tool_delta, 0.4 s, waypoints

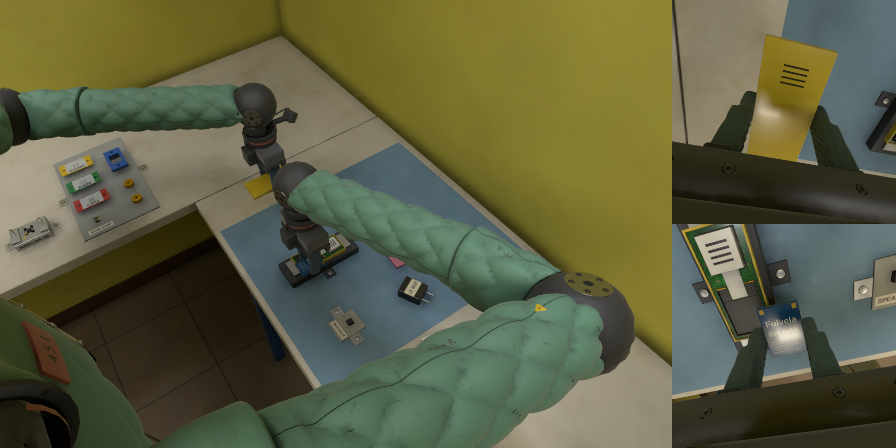R -111 852 627, -1 100 -5, 54 -4 -84, 35. L -203 826 842, -1 100 0, 54 0 -84, 52. Camera 922, -5 76 65, 100 6 0

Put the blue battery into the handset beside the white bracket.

R516465511498499500495 L501500500500500500490
